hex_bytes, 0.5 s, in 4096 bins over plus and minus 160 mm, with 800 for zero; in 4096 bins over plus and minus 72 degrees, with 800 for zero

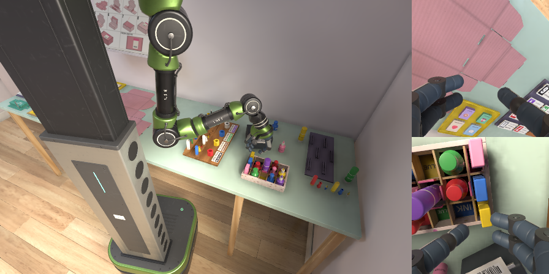R 216 691 679, -5 100 7, -89 -8 46, 25, tips 0 -22 145, 12 20 146, -12 21 146. L -686 598 1065, -19 96 21, -98 -17 -10, 39, tips 0 29 145, 12 -27 146, -12 -27 146. Base. Camera 792, -1 67 74, 100 1 0

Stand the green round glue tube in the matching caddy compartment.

6CA2376AF83F6FE996B948007F080280080080080080780D7FF7F97FD800800800B06800800800800800800800800800800800800
